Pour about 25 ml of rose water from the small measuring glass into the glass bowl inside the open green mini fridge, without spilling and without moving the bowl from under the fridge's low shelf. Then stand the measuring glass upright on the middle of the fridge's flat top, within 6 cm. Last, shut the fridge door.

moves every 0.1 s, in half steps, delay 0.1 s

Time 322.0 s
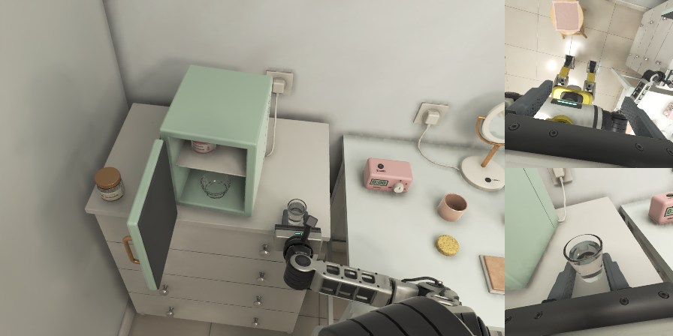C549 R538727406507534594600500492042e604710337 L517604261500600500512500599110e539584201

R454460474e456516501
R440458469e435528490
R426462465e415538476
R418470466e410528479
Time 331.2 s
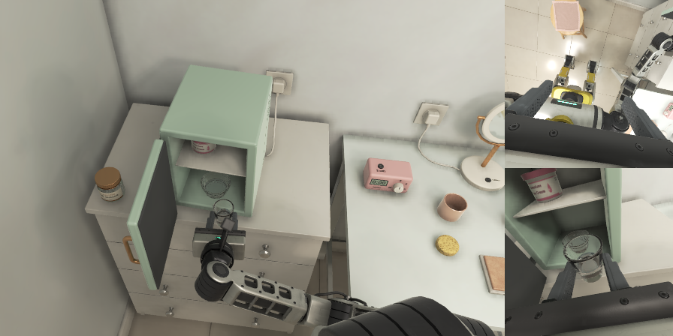C549 R492710391505534594600500495042e556716330 L517604261500600500512500599110e539584201

R499456496500496500500
R499440496500496500500
R499420496500494500500e473492497
R499406496500492500500e462490488
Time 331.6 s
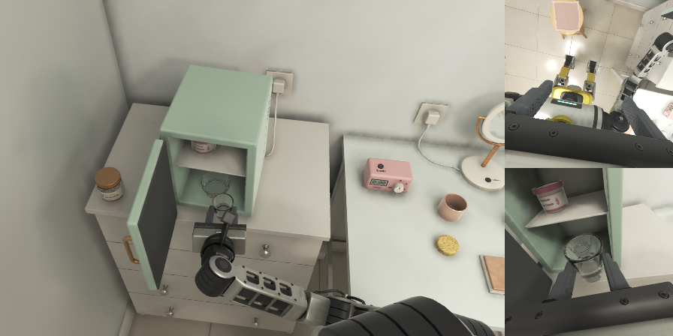C549 R492701391503535594600500497042e554714331 L517604261500600500512500599110e539584201

R500402494502492499500e455484488
R500400494502492499500e449480489
R498400494500492500500e442474487
R498400494500492500500e436468481
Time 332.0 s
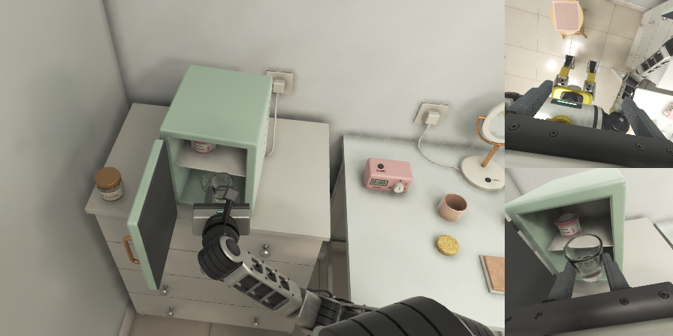C549 R491680390497534594600500503042e545711328 L517604261500600500512500599110e539584201

R499402496502490499500e438460488
R498408501502490499500e441456489
R497424516501488502500e456458501
R498442535501486502500
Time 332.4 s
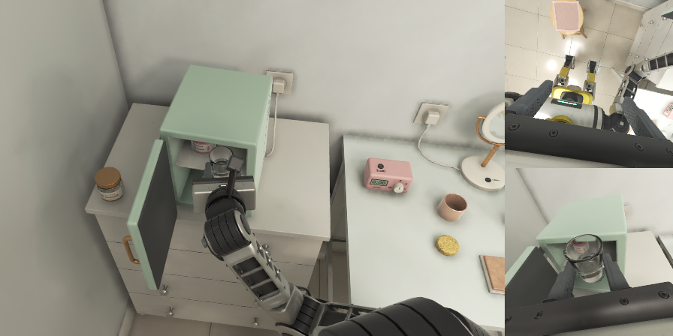C549 R491659389490534593599500510042e531703325 L517604261500600500512500599110e539584201

R500462558502482499500
R499480573500478500500
R498494584500478500500
R498500590500476500500e512486532
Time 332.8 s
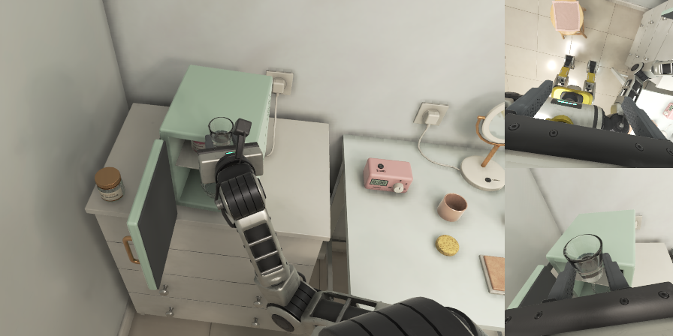C549 R491650400478535591597500523042e528696331 L517604261500600500512500599110e539584201

R498502594500476500500e495480517
R498504594500476500500e479470506
R498506590502478499500e472460504
R496506584503480501500e473452508
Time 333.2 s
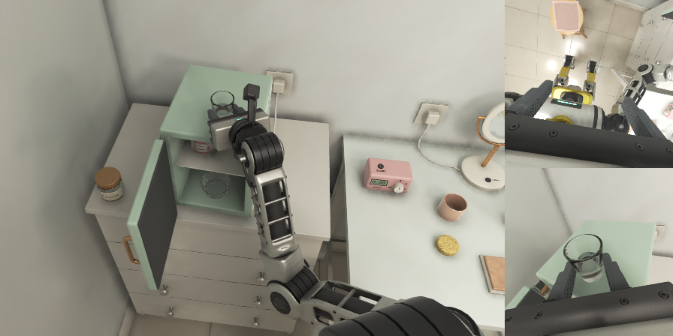C549 R490650420462535586591500540042e527691336 L517604261500600500512500599110e539584201

R494510572501484502500e478450510
R492514560500488500500e483454511
R490516544500492500500e485464505
R489518529500496500500e487476498
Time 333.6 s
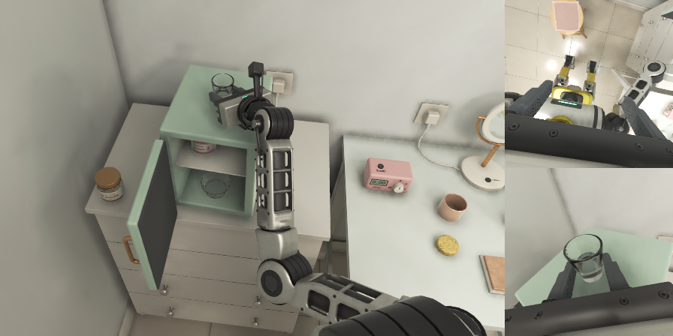C549 R489652437451534580586500552042e523680338 L517604261500600500512500599110e539584201

R491518516e490486495
R495514508e493494492
R497508503e493494492
R497506499e491492493
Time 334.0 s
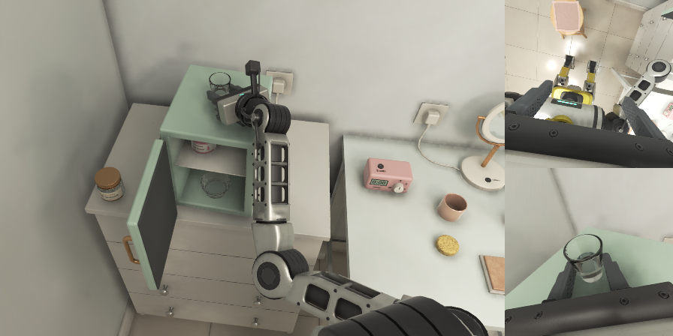C549 R487656441450534580585500553042e520677337 L517604261500600500512500599110e539584201

Re494494494
hold
hold
hold
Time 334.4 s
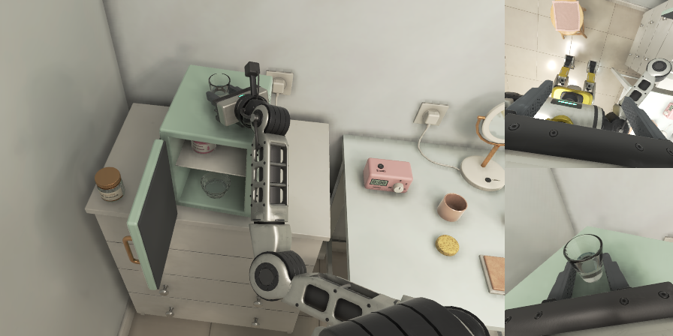C549 R487656441450534580585500553042e519676336 L517604261500600500512500599110e539584201

R500502500500500500530
hold
hold
hold
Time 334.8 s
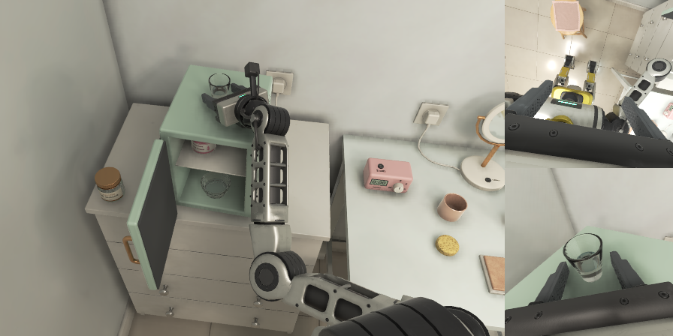C549 R487657441450534580585500553072e519676336 L517604261500600500512500599110e539584201

hold
R500500500
hold
hold
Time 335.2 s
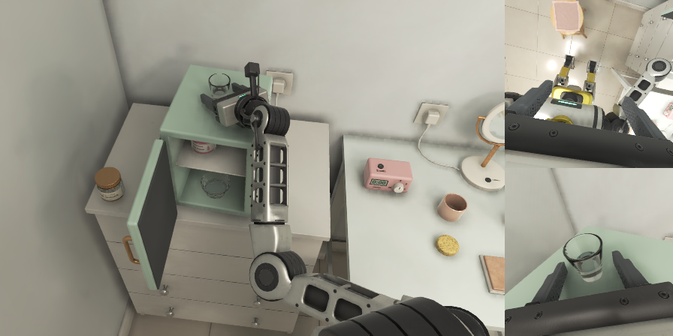C549 R487657441450534580585500553072e519676336 L517604261500600500512500599110e539584201

hold
hold
R504498494
R508494487e488494485
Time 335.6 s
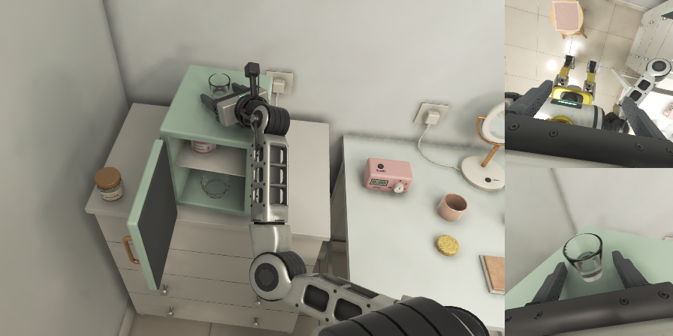C549 R487657441450534580585500553072e519676336 L517604261500600500512500599110e539584201

R516490475e480490473
R521488465e481494471
R524486461
R523486464
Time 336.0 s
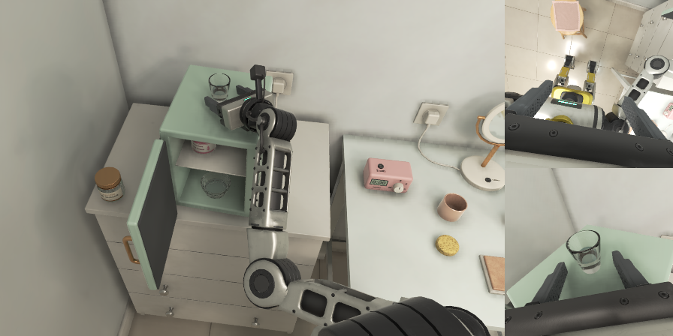C549 R490655436450534580585500553072e516675331 L517604261500600500512500599110e539584201

R518490472
R510494481
R505496492
hold
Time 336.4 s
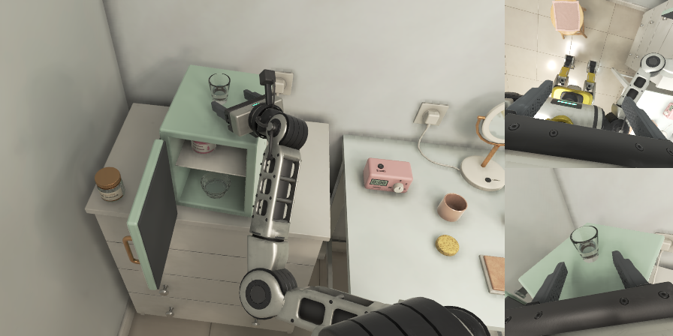C549 R494652430450534580585500553072e515676328 L517604261500600500512500599110e539584201

hold
hold
R493500492500502500460
R482500481500504500460
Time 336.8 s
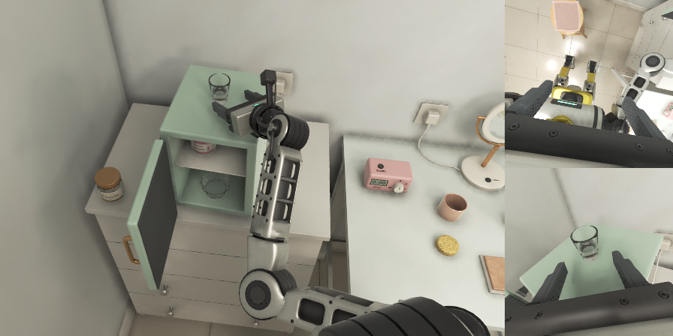C549 R495652429450534580585500553072e514676328 L517604261500600500512500599110e539584201

R469500462502506499460
R457498445503510501467
R446498432503512501500
R439500424503514501500
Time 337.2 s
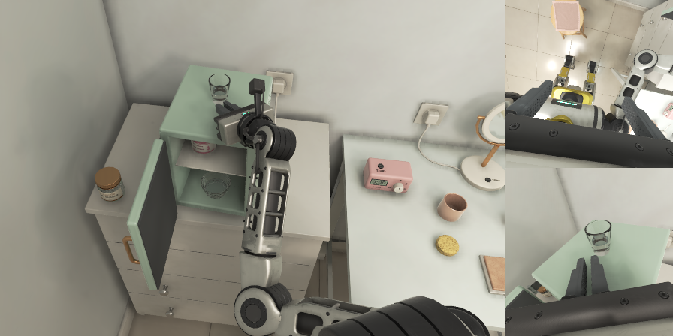C549 R488652422454533582587500549000e512678319 L517604261500600500512500599110e539584201

R437500419503514501500
R437498419503514501500
R437498419503514501500
R435500419503514501500
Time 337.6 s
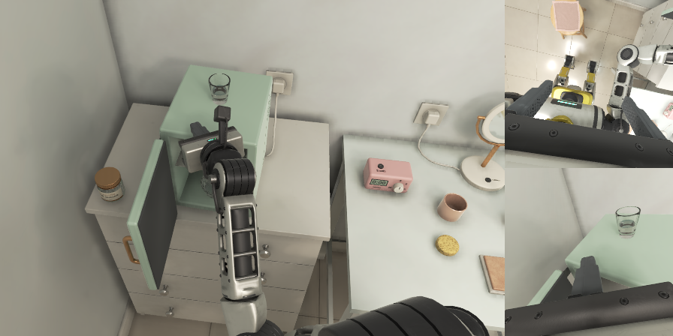C549 R475652405462531587592500540000e509680301 L517604261500600500512500599110e539584201

R435498419503514501500e503508456
R435498419503514501500e510522486
R437502421503514501500e507516495
R437500421503514501500e502502499
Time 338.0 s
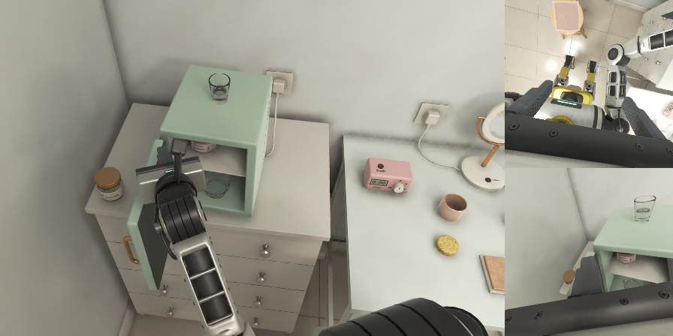C549 R461651387471529591595500530000e510682292 L517604261500600500512500599110e539584201

R437500419503514501500e496492501
R438502422503514501500e490478497
R446512432501512502500
R456524444501510502500
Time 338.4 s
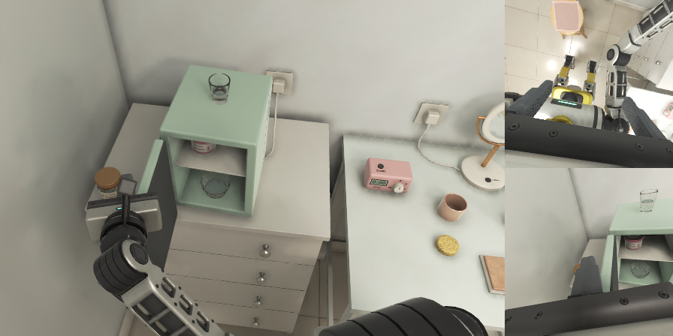C549 R447652369482527595598499519000e509680291 L517604261500600500512500599110e539584201

R469542462500506500500
R482556479500504500500
R493562492
R499558498
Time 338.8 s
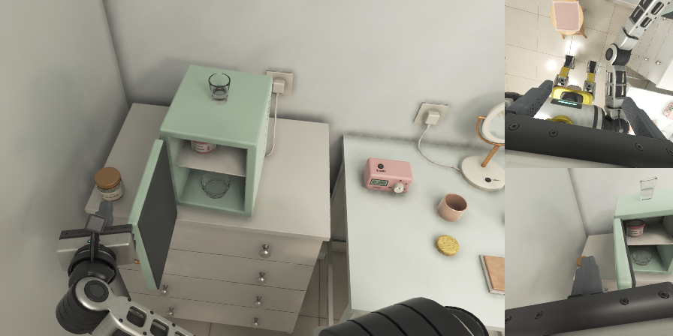C549 R440660360487526596599500513000e509679290 L517604261500600500512500599110e539584201

R500544500
R500528500
R500514500
hold
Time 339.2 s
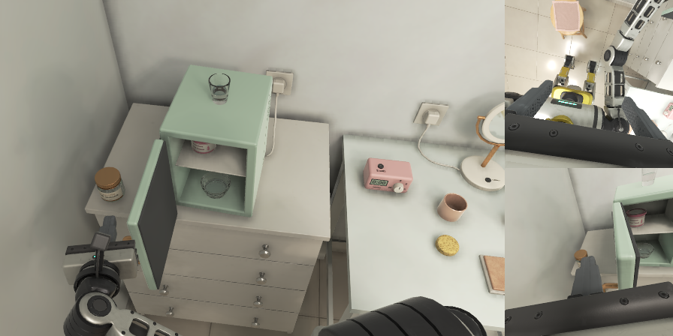C549 R440670360487526596599500513000e511684289 L517604261500600500512500599110e539584201

hold
R504498501
R509498501
R519500500e510520503
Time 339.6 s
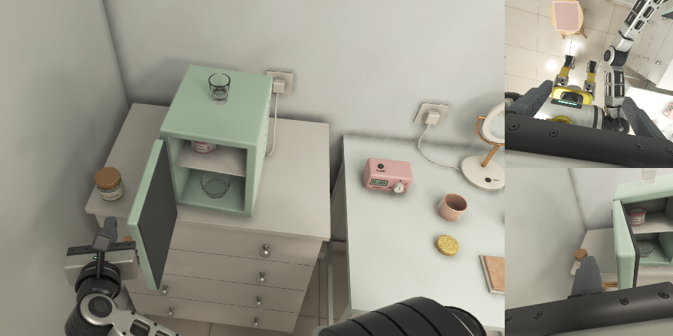C549 R440670360487526596599500513000e511684289 L517604261500600500512500599110e539584201

R529500498e517532507
R544502497e524542502
R554500497e529548502
R568500499e536552504
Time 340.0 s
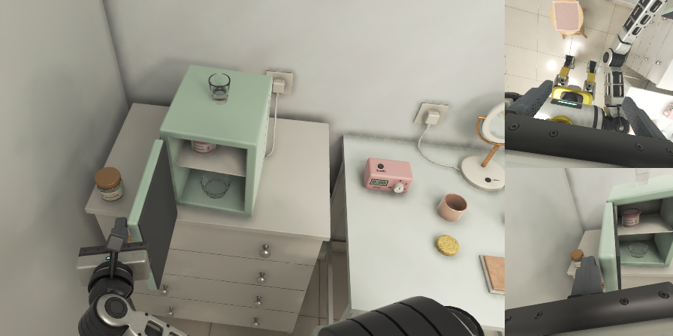C549 R446670359487526596599500514000e515690289 L517604261500600500512500599110e539584201

R575500503e538554512
R577500508e539550509
R577500513e537542502
R575500520
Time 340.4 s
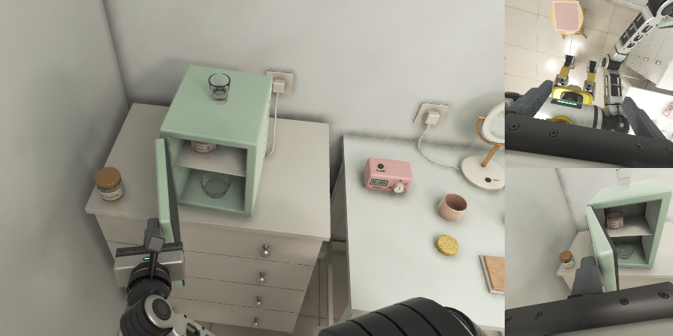C549 R462670360487526596599500514000e523702291 L517604261500600500512500599110e539584201

R576500528
R572500536
R568500541
R564500547
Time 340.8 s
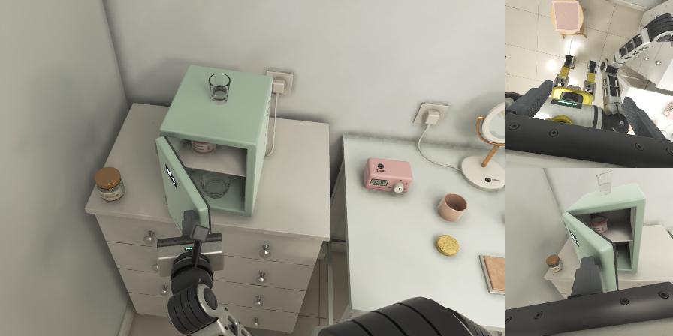C549 R478670366487526596599500514000e530709291 L517604261500600500512500599110e539584201

R561498552
R556500556e519514536
R550500561e511508530
R542500563e504502524
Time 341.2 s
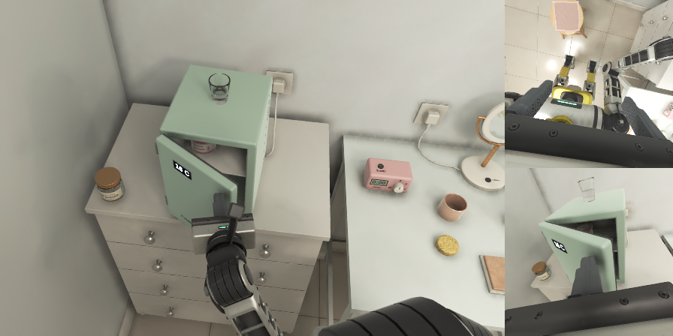C549 R491670377487526596599500514000e534712297 L517604261500600500512500599110e539584201

R536498559e502500529
R527500552
R520500544
R512500532
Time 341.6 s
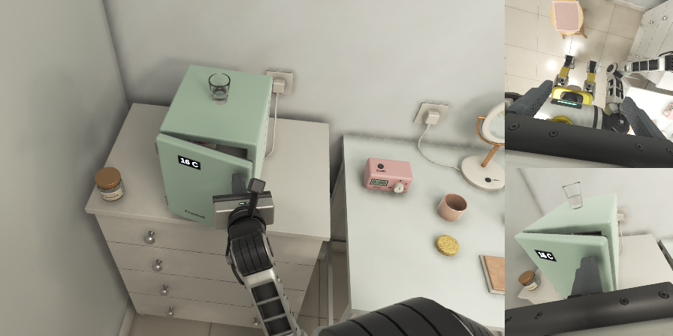C549 R500670390487526596599500513000e535713303 L517604261500600500512500599110e539584201

R507500525
R505500519
R506500517
R504500511
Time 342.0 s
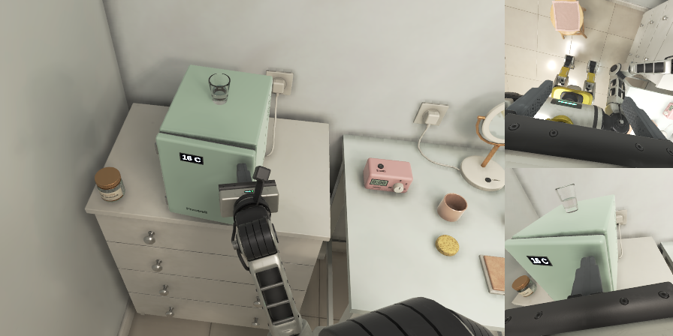C549 R502670396487526596599500513000e535712307 L517604261500600500512500599110e539584201

R500500506
R499500503
R501500502
hold
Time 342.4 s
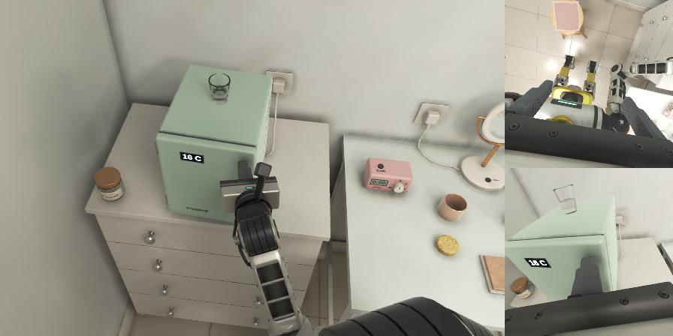C549 R502670398487526596599500513000e535712308 L517604261500600500512500599110e539584201

hold
R501498491
R503496480500498500540
R505490460500494500540
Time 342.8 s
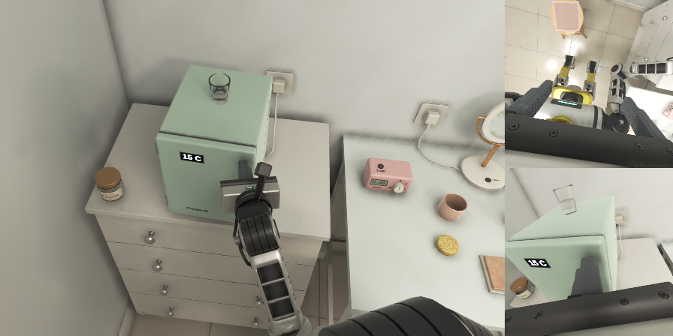C549 R502670397487526596599500513000e535712308 L517604261500600500512500599110e539584201

R505484443500492500540
R505482432500488500540
R505482430500484500540
R504486445500486500530e508506480
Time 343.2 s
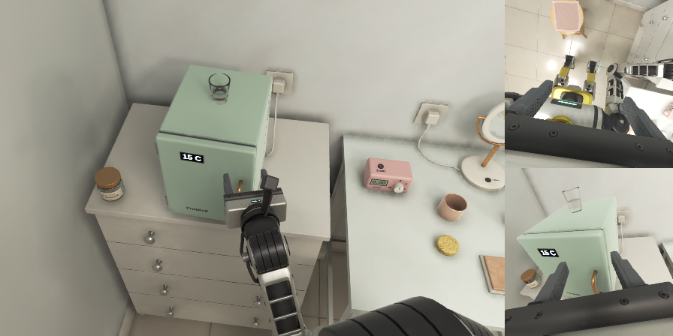C549 R503667386481526595598500520079e536713301 L517604261500600500512500599110e539584201

R502490465500490500500
R501496485
R501500496
hold
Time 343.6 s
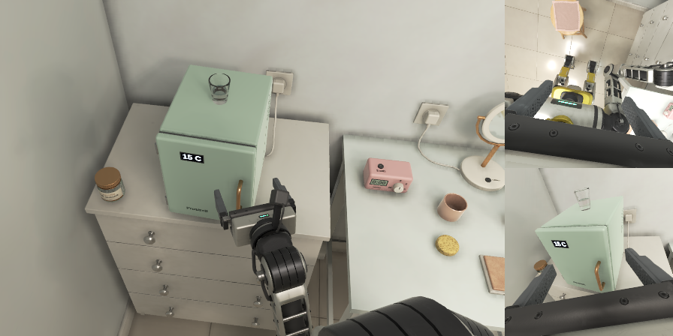C549 R504665377473526593596500527109e537714298 L517604261500600500512500599110e539584201

hold
hold
hold
hold
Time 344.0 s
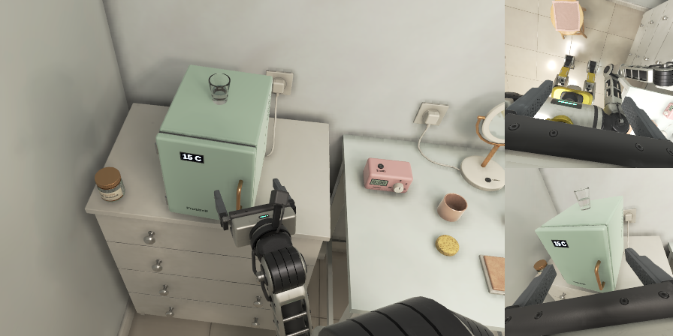C549 R504665377474526593596500527109e537714298 L517604261500600500512500599110e539584201

hold
hold
hold
hold
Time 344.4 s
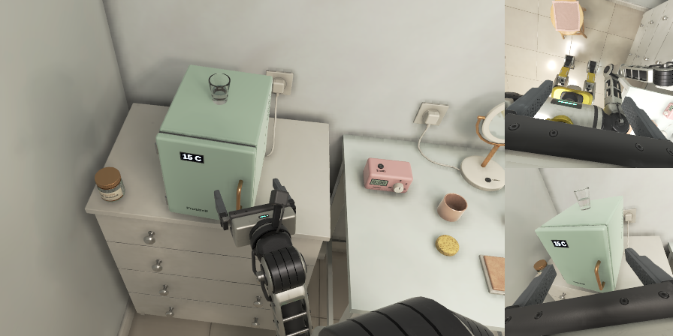C549 R504665377474526593596500527109e537714298 L517604261500600500512500599110e539584201

hold
hold
hold
hold
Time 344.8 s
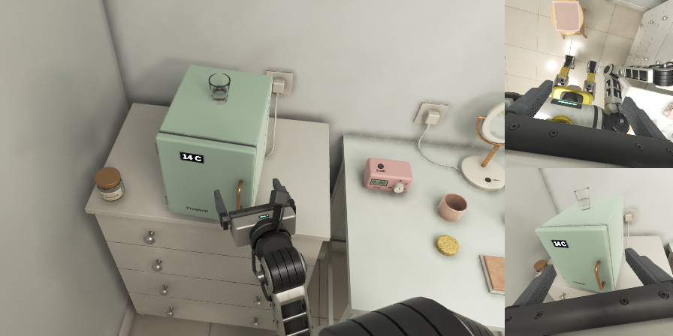C549 R504665377474526593596500527109e537714298 L517604261500600500512500599110e539584201

hold
hold
hold
hold
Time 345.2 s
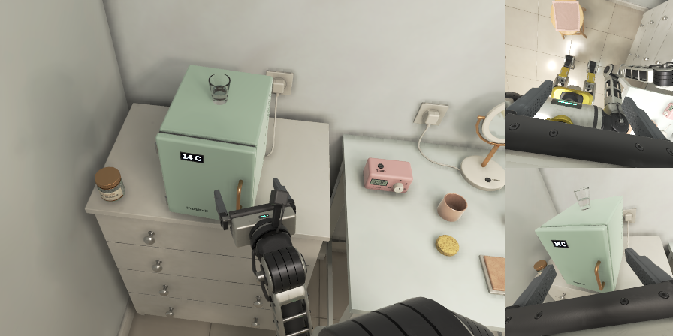C549 R504665377474526593596500527109e537714298 L517604261500600500512500599110e539584201

done
